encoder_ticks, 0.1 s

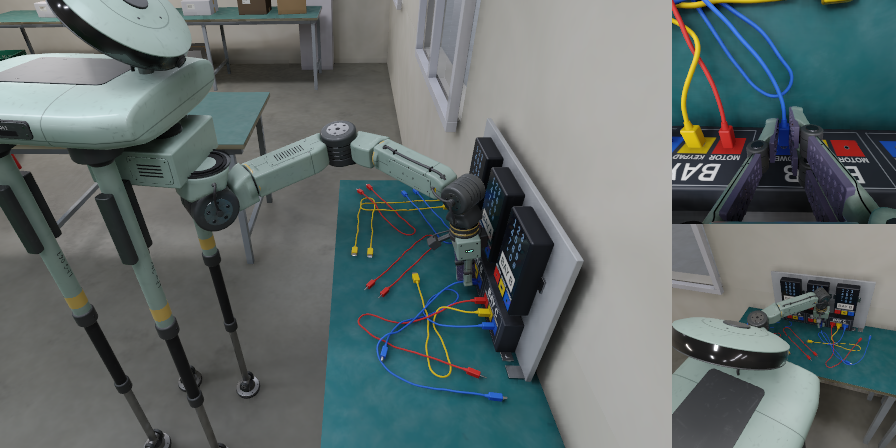R joints -45 100 92 85 -92 -82 -49, 848 27 55, 19 3 -98, -15 99 0, 11. Torso joints 618. Base. Camera 673 -767 777, -15 79 -59, 99 17 -2
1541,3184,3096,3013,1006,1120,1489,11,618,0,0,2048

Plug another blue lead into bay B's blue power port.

1547,3179,3098,2997,1024,1135,1496,0,618,0,0,2048
